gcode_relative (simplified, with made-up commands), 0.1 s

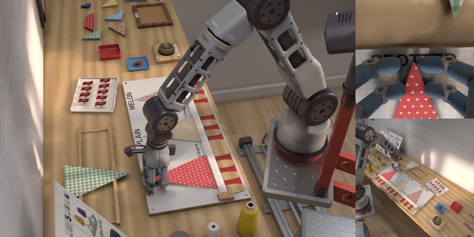R 721 289 18, 9 4 -100, 42 -91 0, 21, tips 18 -23 129, 18 14 128, -18 19 130, -18 -19 130. Base. Camera 451 1183 1074, 16 -73 -66, -97 -22 1

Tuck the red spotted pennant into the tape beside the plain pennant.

G91 G1 X-2.6 Y-1.7 Z-0.3 A0.0 B0.0 C0.0 S20.8
